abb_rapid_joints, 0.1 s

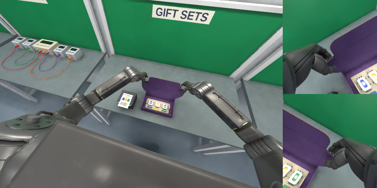R joints 41 36 -58 92 33 -53 57, 573 -119 168, 0 28 -96, 100 1 0, 22, tips 13 22 104, 18 57 106, 3 56 105, -10 57 102, -23 59 92. L joints 30 30 -41 93 28 -59 46, 572 126 168, 0 -28 -96, -100 -1 0, 22, tips 13 -22 104, 17 -56 105, 4 -57 105, -10 -57 102, -24 -59 92. Torso joints 888. Base. Head 17 57. Camera 121 20 744, 51 16 -84, 29 -96 0
T_ROB_R: MoveAbsJ [40.7,36.1,-58.5,92.1,32.8,-53.2,56.7], vmax, fine, tool0;
T_ROB_R: g_MoveTo 21.8;
T_ROB_R: Set_thumb [12.5,22.0,104.2];
T_ROB_R: Set_index [17.7,56.6,105.5];
T_ROB_R: Set_middle [3.4,56.3,105.0];
T_ROB_R: Set_ring [-10.4,57.3,102.3];
T_ROB_R: Set_little [-23.2,59.0,91.8];
T_ROB_L: MoveAbsJ [30.1,29.8,-41.4,92.8,28.4,-59.4,45.7], vmax, fine, tool0;
T_ROB_L: g_MoveTo 22.0;
T_ROB_L: Set_thumb [12.5,-22.1,104.4];
T_ROB_L: Set_index [17.4,-56.5,105.3];
T_ROB_L: Set_middle [3.6,-56.9,105.4];
T_ROB_L: Set_ring [-10.2,-57.3,102.5];
T_ROB_L: Set_little [-23.5,-58.9,91.9];
Set_torso [887.8];
Set_base [0.0,0.0,0.0];
Set_head [17.0,57.4];

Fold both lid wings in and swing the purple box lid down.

T_ROB_R: g_MoveTo 12.9;
T_ROB_R: Set_thumb [12.5,27.0,104.2];
T_ROB_R: Set_index [17.7,50.5,105.5];
T_ROB_R: Set_middle [3.4,51.3,105.0];
T_ROB_R: Set_ring [-10.4,52.3,102.3];
T_ROB_R: Set_little [-23.2,54.0,91.8];
T_ROB_L: g_MoveTo 13.5;
T_ROB_L: Set_thumb [12.5,-27.0,104.4];
T_ROB_L: Set_index [17.4,-51.5,105.3];
T_ROB_L: Set_middle [3.6,-51.9,105.4];
T_ROB_L: Set_ring [-10.2,-51.3,102.4];
T_ROB_L: Set_little [-23.5,-53.9,91.9];
Set_base [0.1,0.2,0.0];
Set_head [16.9,57.4];
